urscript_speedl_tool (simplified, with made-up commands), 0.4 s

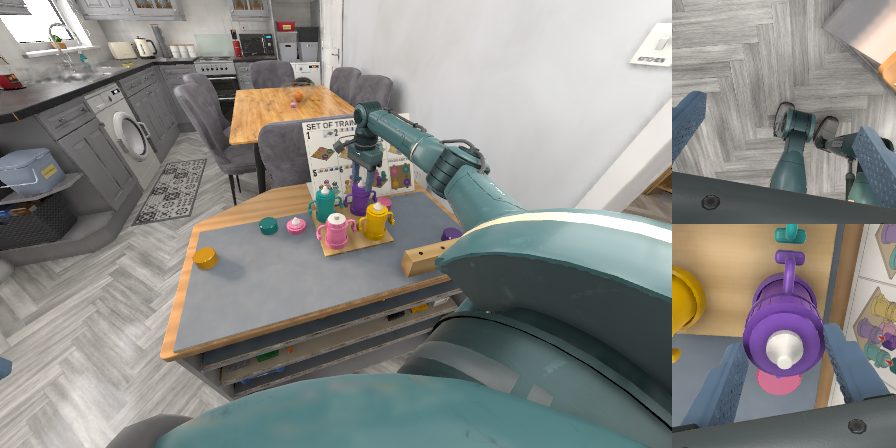R 85 381 640, 0 100 0, -55 0 83, 58. L -460 314 49, 0 100 -1, 71 1 70, 110. Base. Head -38 41. Camera 513, 0 66 75, 100 0 0

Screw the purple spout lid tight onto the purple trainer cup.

right: speedl(in_tool([-0.001, 0.000, 0.005, 0.01, 0.00, -0.02]), a=5)
right: rq_move(172)
left: speedl(in_tool([0.000, 0.000, 0.000, 0.00, 0.00, 0.00]), a=5)
left: rq_move(0)
set_base([0.000, 0.000, 0.000])
set_head([0.00, 0.00])
